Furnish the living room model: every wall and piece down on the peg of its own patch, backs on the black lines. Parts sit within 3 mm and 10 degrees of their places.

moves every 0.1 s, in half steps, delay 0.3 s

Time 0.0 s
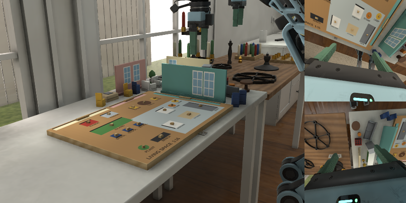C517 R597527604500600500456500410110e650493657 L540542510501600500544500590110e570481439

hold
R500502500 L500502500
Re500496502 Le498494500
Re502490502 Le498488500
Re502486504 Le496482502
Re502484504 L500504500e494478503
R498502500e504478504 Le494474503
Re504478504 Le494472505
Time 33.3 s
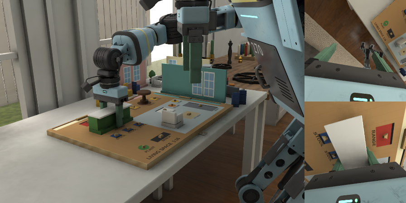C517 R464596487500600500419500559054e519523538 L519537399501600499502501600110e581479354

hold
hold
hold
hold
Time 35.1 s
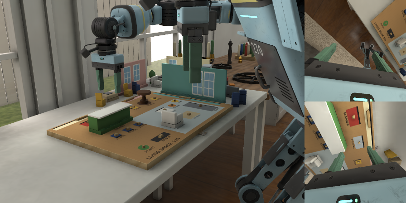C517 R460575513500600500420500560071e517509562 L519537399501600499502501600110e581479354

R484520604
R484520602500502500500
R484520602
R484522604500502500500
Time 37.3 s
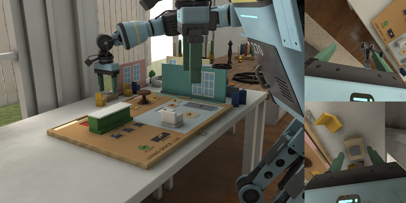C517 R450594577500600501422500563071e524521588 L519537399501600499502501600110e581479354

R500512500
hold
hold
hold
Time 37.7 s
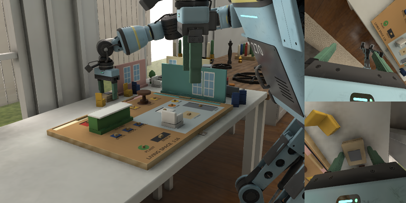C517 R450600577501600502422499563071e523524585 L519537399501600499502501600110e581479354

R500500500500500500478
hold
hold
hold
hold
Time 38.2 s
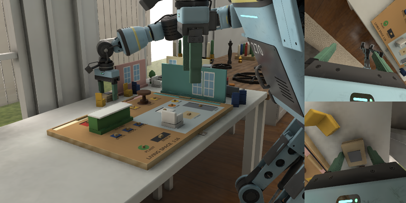C517 R450600577501600502422499563068e523525585 L519537399501600499502501600110e581479354

hold
R500500500500500500490
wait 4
R509490491
R522478480e514470537
R539462468
R554452455
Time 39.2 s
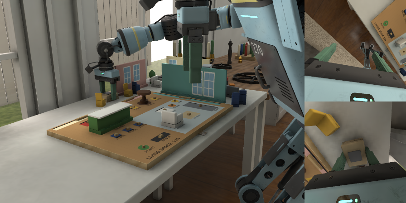C517 R450600577501600502422499563055e523525585 L519537399501600499502501600110e581479354

R563446448
R567444443500498498500
R569442441
R570446439
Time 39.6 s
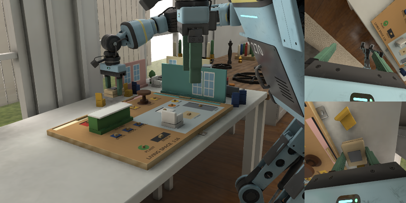C517 R459592569500600502422499563055e527517595 L519537399501600499502501600110e581479354

R572460437498498500500
R576476434
R578490432500498498500e502486502
R580498430e495488492
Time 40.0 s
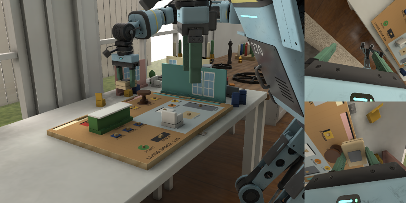C517 R474581556500600502422499562055e531509603 L519537399501600499501501600110e581479354

R579504428e491494487
R580508430500498500500e488496483
R578514432
R578520432
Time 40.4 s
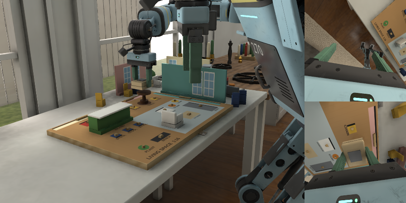C517 R491579541500600501421499561055e532506604 L519537399501600499502501600110e581479354

R578528434500498498500
R576530434
R574532435
R572530435498498500500
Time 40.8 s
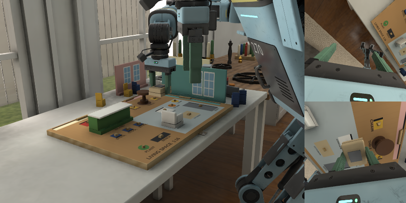C517 R508582527500600502420499560055e529506598 L519537399501600499502501600110e581479354

R563528444e477520446
R550522455e481514452
R535516470
R521510484
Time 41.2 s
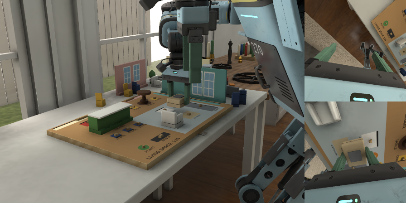C517 R524589513500600501419499559055e523512588 L519537399501600499502501600110e581479354

R509506493
hold
hold
hold
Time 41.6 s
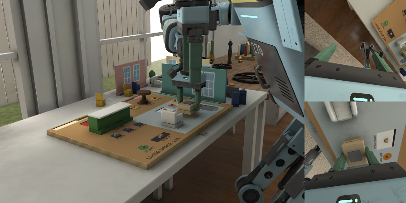C517 R531592507500600501419500559055e521514580 L519537399501600499502501600110e581479354

R498500500
R498504500502498500500
R498506500
R500508500
R500512500
R500514500
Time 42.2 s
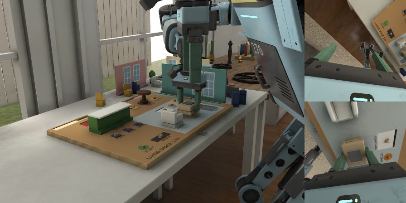C517 R531592507500600501419500559055e520515579 L519537399501600499502501600110e581479354

R500510500
R498506500
R498504500
hold
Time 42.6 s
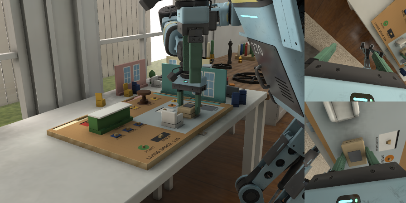C517 R531595507500600501419499558055e520516579 L519537399501600499502501600110e581479354

hold
R498502500500500500515
hold
hold
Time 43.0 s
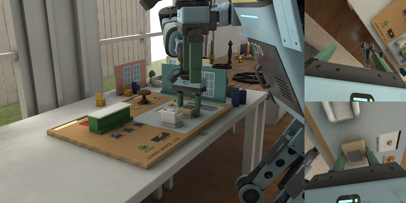C517 R531596507500600501419500559055e520517579 L519537399500600499502501600110e581479354

R502500500
hold
hold
hold
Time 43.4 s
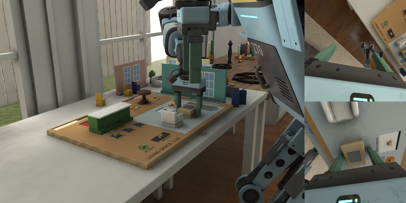C517 R530596507501600501419500559070e520517579 L519537399501600499502501600110e581479354

R500484502
R498464502
R497438506
R493422513
R480430540e519450546
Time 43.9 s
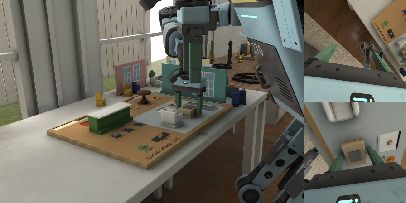C517 R531595507500600501419500558070e520516579 L519537399501600499502501600110e581479354

R464450568e531456571
R458468584e542476584
R454478591e548488584
R450484591e552492579
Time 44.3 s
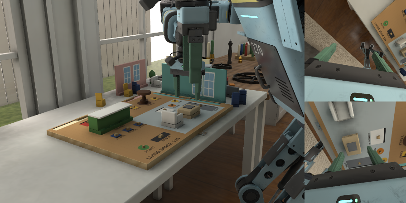C517 R528580511500600501419499559070e522507585 L519537399501600499502501600110e581479354

R450488591500502500462e553496571
R452484591
R453486593
R452484591
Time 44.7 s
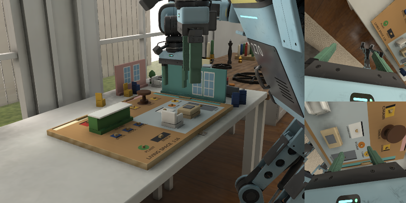C517 R519575530501600501419500559070e532504603 L519537399501600499501501600110e581479354

R450484591
R452484591
R452484591e535496527
R452484591e530492521
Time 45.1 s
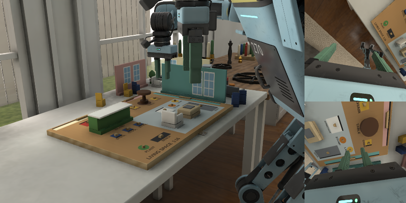C517 R508572550501600501419500559032e544503616 L519537399501600499502501600110e581479354

R453484593
R452486591
R452488591
R450484591
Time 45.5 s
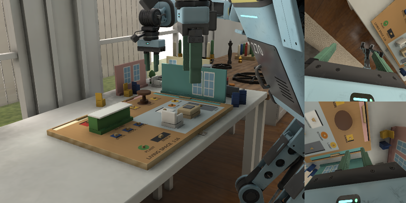C517 R498568569501600501419500559032e552503623 L519537399500600499502501600110e581479354

R450484591
R452488591
R454494589e485498491
R459498576e485498489
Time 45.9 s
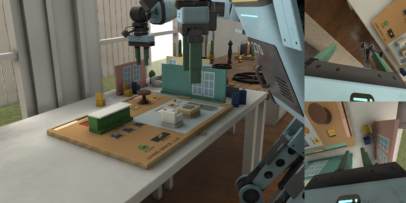C517 R487565590501600501420500559032e555504625 L519537399501600499502501600110e581479354

R466500562e481502488
R476502542e485500489
R486504525
R495502511
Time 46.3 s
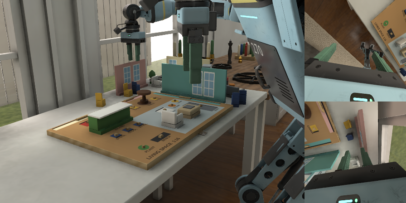C517 R478564608501600501420500559032e552504623 L519538399501600499502501600110e581480354

hold
R500500500
hold
R500502500
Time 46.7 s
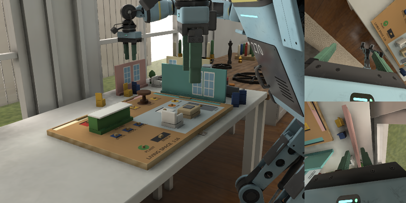C517 R474564615501600501419500559032e550504622 L519537399501600499502501600110e581479354

R500512498498500500500
R500524498498502500500
R498538498
R498548500
R500550500
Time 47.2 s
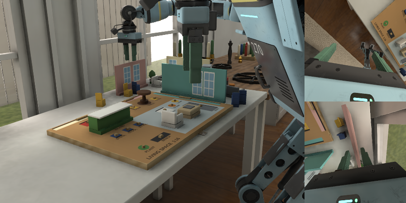C517 R474566614501600500420500559032e550504622 L519537399501600499502501600110e581479354

R500542500
R500528500
R500516500
R500508500
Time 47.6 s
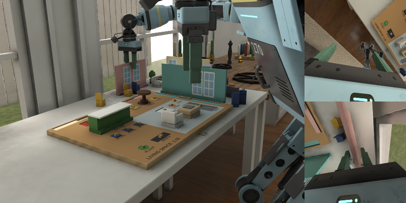C517 R474575614501600500420500560032e549508621 L519537399501600499502501600110e581479354

hold
hold
R500498500500500500474
hold
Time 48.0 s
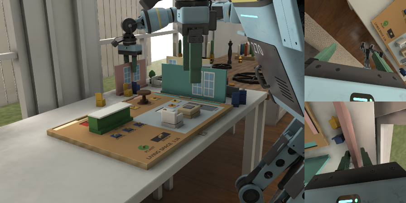C517 R474579614501600500420500560032e549510621 L519537399501600499502501600110e581479354

hold
hold
hold
hold
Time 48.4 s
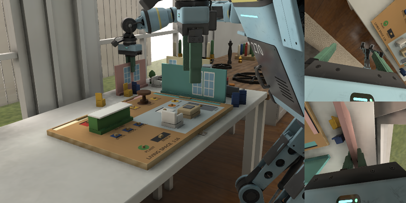C517 R474579614501600500420500560010e549510621 L519537399501600499502501600110e581479354

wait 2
R500484498
R500464496
R499436494
R501416490
R500404478e502462498
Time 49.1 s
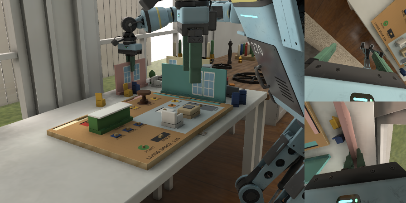C517 R474576614501600500420500560010e549509621 L519537399501600499502501600110e581479354

R501412464e499458494
R500448436
R497486410
R496512398
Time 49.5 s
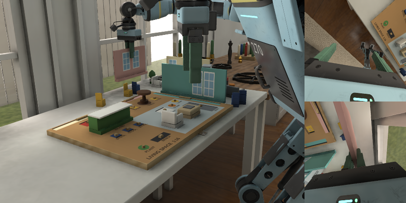C517 R474559611500600500420500560010e550503621 L519537399501600499502501600110e581479354

R496516398
R498522398500498500500
R498526400
R497534404e462506463
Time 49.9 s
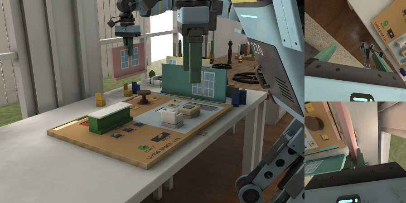C517 R473556592500600501420500560010e546500618 L519537399501600499501501600110e581479354

R497542408e464504461
R499542424
R498534440
R500528460
